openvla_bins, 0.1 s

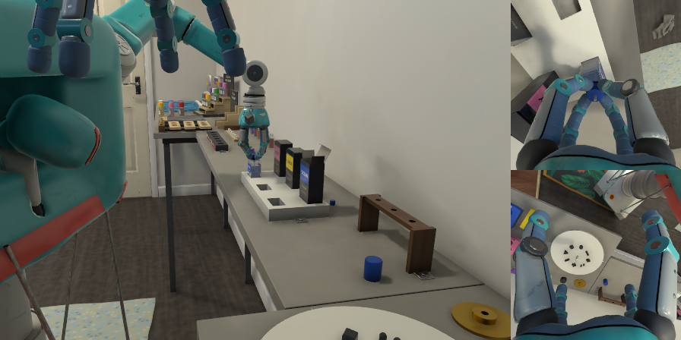R -86 -79 288, -1 97 25, 15 -25 96, 126, tips 0 -73 123, 72 0 123, 0 72 123, -72 0 123. L -4 -42 1093, -1 97 24, -80 14 -59, 16, tips 0 12 123, 14 0 122, 0 -17 124, -15 0 123. Base. Camera 321, 1 -97 -25

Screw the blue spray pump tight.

128 128 128 128 128 128 255 128 128 128 128 128 128 128 128 128 128 128 128 128 128 128 129 141 132 1 128 133 132 136 129 134 129 118 136 119 129 135 128 128 128
